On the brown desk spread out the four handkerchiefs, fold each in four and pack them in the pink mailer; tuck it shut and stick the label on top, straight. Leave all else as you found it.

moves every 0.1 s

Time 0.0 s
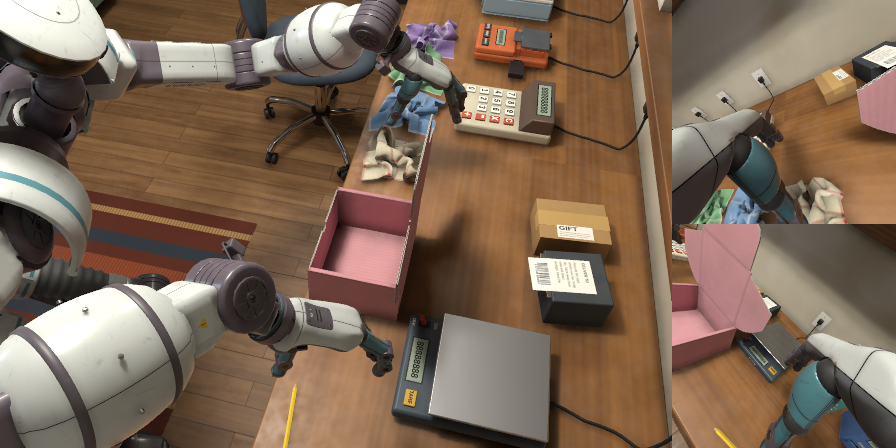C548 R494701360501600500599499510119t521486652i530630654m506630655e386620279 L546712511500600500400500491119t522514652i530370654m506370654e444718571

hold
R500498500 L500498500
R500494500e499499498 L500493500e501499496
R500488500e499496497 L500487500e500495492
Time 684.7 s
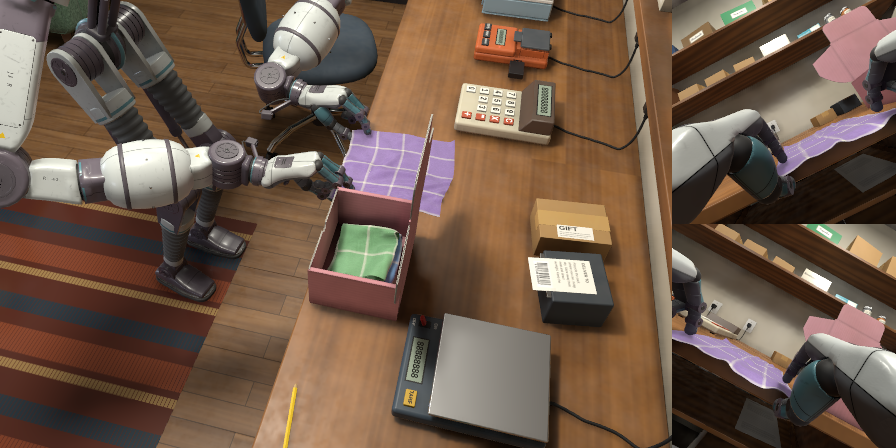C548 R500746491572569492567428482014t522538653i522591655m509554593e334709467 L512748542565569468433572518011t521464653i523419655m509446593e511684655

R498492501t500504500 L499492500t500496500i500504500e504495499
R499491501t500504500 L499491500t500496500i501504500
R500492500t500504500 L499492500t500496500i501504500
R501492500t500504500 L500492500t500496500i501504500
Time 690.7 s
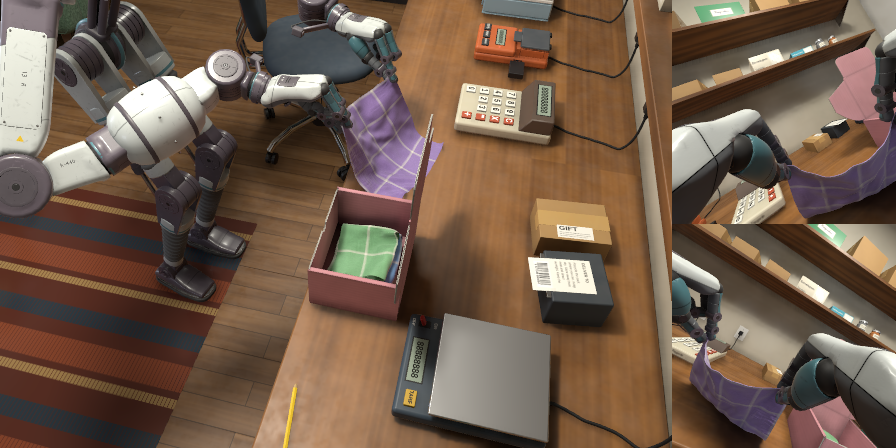C548 R501706503562577487573437475000t522552654i526571656m509556579e352701451 L529707545546576455435564541000t520447653i528431656m509444578e519644683

R502477516500503503500 L523477501501510503500
R502477516500503503500e527511510 L522477499501511503500
R503478516500504503500e530512512 L520479499501512503500
R504479518500504503500i501480492e533515516 L520479498502512502500
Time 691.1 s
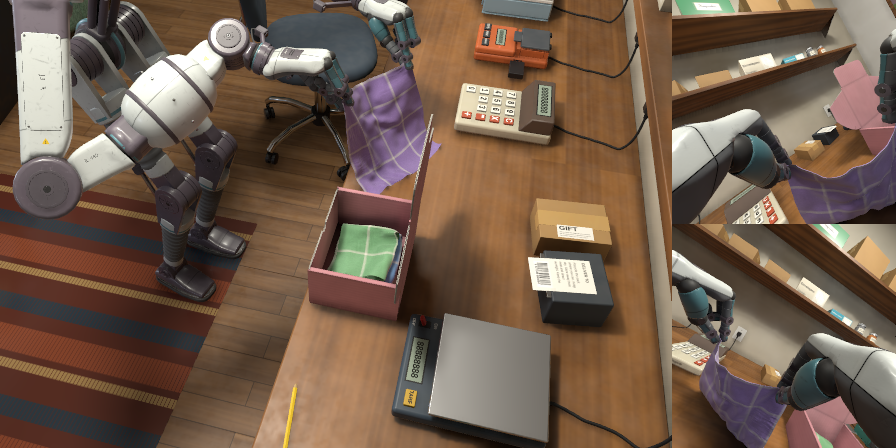C548 R501697510558580484574440471000t522553654i526571656m509556579e363706455 L538698544536579451440560553000t520447653i528431656m509444578e516632692

R504481520500504503500e536517520 L521480497502513502500
R505479521500504503500 L521479496502514502500
R506479522500504503500 L521479497502514502500
R506481524500504503500 L520480497501514502500
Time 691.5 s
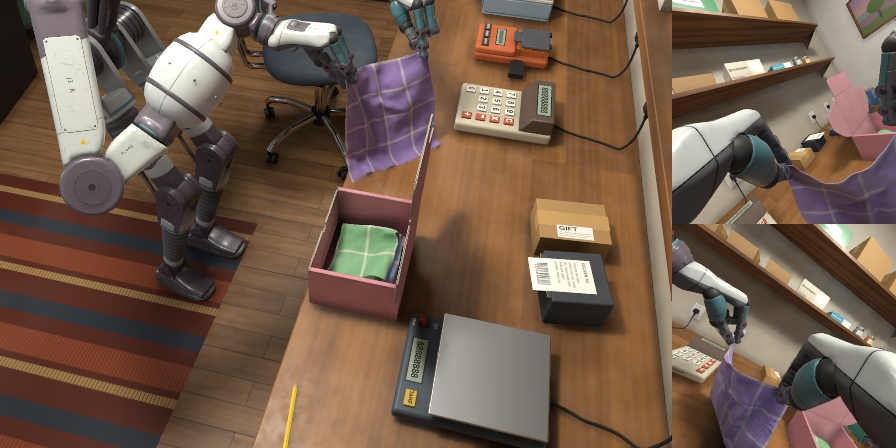C548 R503688519554582481575443466000t520553654i524571656m509556579e379713464 L546690542524582447450557566000t520447653i528431656m509444578e515622697

R506482524500504503500 L520481496501514502500
R506483524500504503500e544510530 L520483496502514502500
R506484524499505503500e543507530 L519484496502513502500
R506486523499505502500e540505531 L517486496502513501500
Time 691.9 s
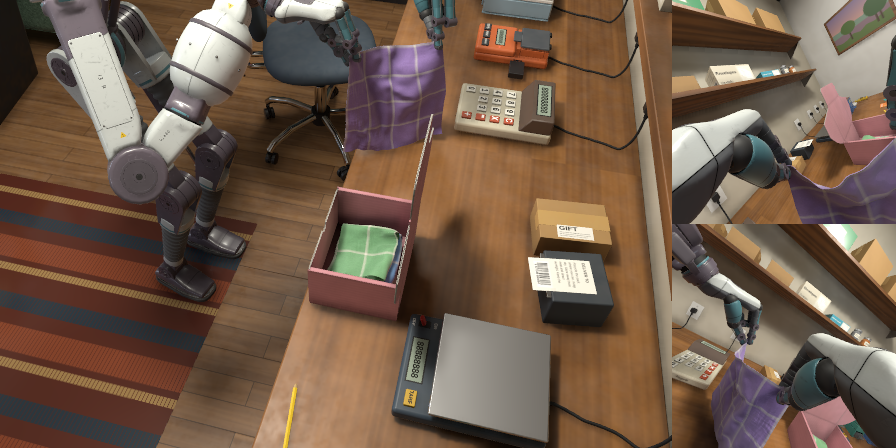C548 R506681529549584478575446462000t520553654i524571656m509556579e397718477 L553683541511583446463554576000t520447653i528431656m509444578e515614696

R506487524500504502500e536504530 L515487496501514501500
R508489523500504501500e534502529 L514489495501514501500
R510489522499504501500e533500528 L513489494500514500500
R511491521498504501500e531499527 L511491492500514500500
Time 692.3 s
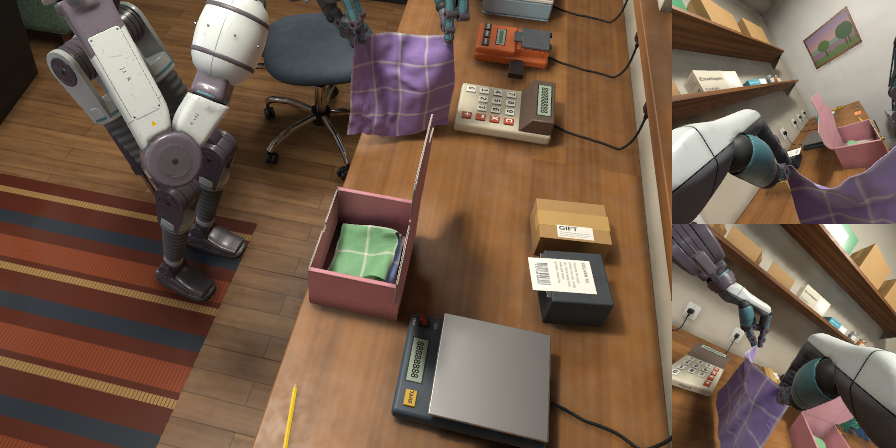C548 R509677538546585475574447458000t520553654i524571656m509556579e411719489 L558678538500584446479553582000t520447653i528431656m509444578e518610691

R511492521499504501500e529498526 L511493491500513500500
R511493519499504500500e525497523 L509493491500512500500
R510495516499503500500e520497519 L507495492500510500500
R507497511e513498513 L505496494500507500500
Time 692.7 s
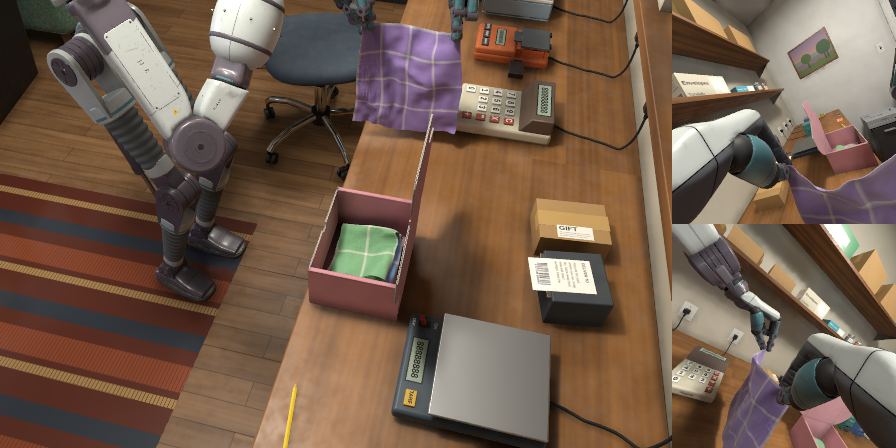C548 R514674546545585471572447455000t520553654i524571656m509556579e422718499 L562675535491584446493553584000t519447653i528431656m509444578e522610684

R504498507500501500500e508498508 L503498496500505501500
R502499503
hold
hold
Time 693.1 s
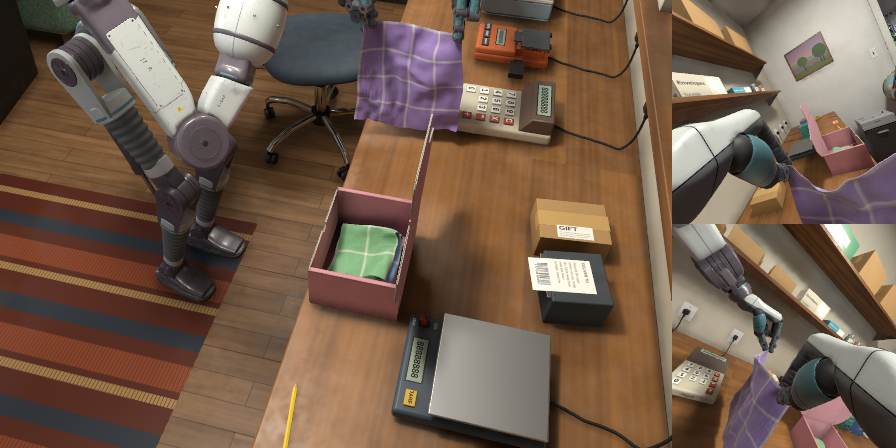C548 R514674547544585471571447454000t520553654i524571656m509556579e425717501 L562675534489584447495553585000t519447653i528431656m509444578e523611682

hold
hold
hold
hold
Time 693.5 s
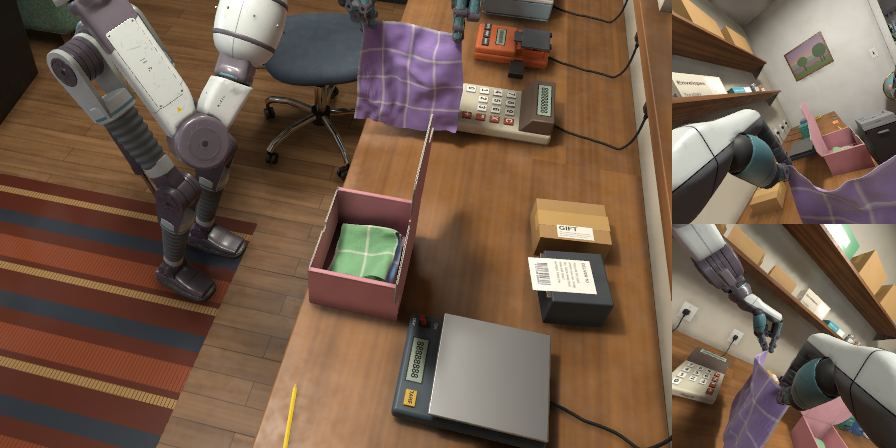C548 R514674547544585471571447454000t520553654i524571656m509556579e424717501 L562675534489584447495553585000t519447653i528431656m509444578e523611682

hold
hold
hold
hold
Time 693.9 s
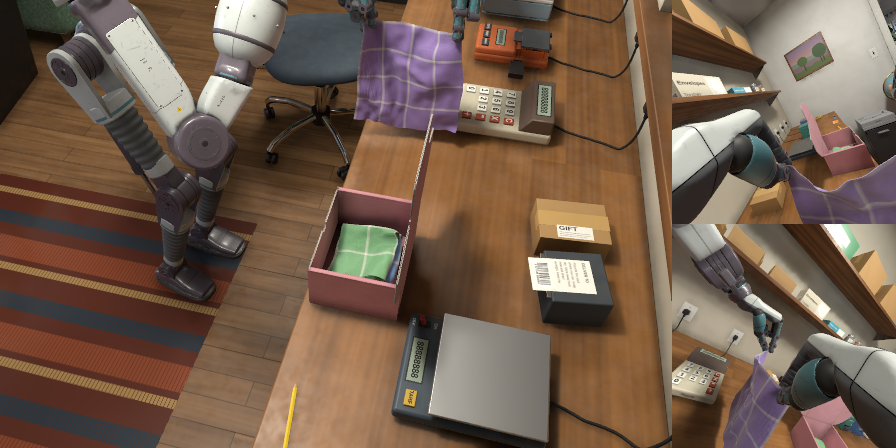C548 R514674547544585471571447454000t520553654i524571656m509556579e424717501 L562675534489584447495553585000t519447653i528431656m509444578e523611682

hold
hold
hold
hold
R500502501 L500503501
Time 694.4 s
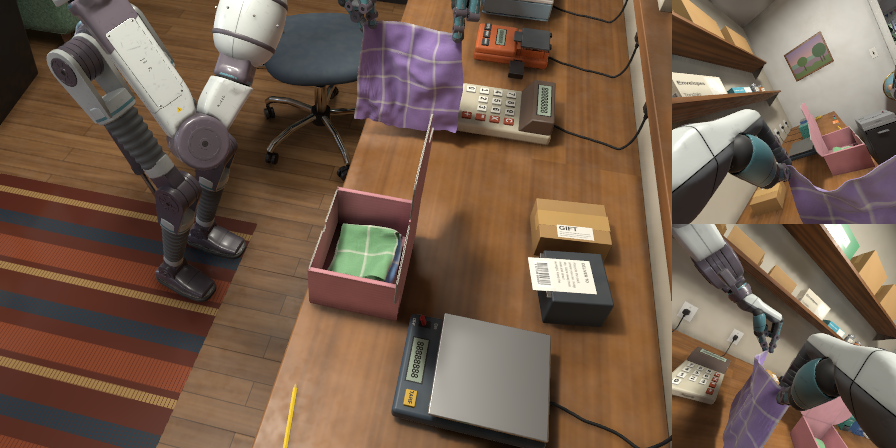C548 R514674547544585471571447454000t520553654i524571656m509556579e424717501 L562675534489584447495553585000t519447653i528431656m509444578e523611682

R500505502 L501505501500500499500
R500510502 L503510502
R500513502 L503513502
R499515500 L502516501
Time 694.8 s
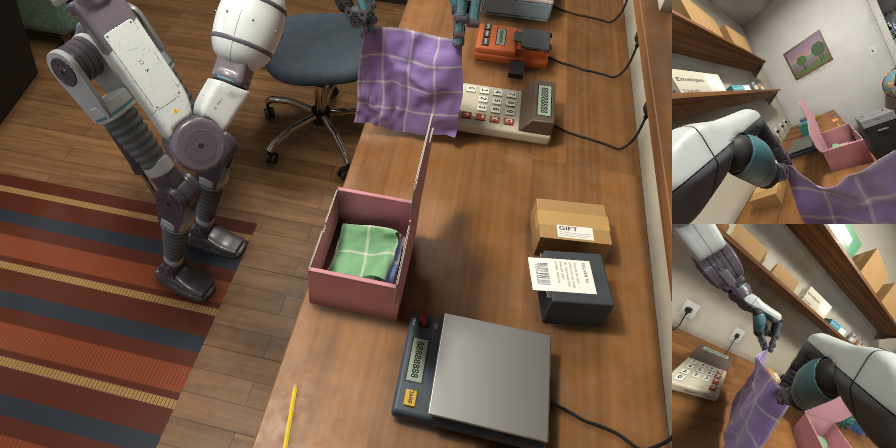C548 R514678548544585471571447454000t520553654i524571656m509556579e422719501 L563679535489584447496553584000t519447653i528431656m509444578e523613682

R498515498 L502516497
R497516492e484504489 L500516492501500500500
R496516487e482503484 L499515486
R496514484501500500500e482502483 L497513484
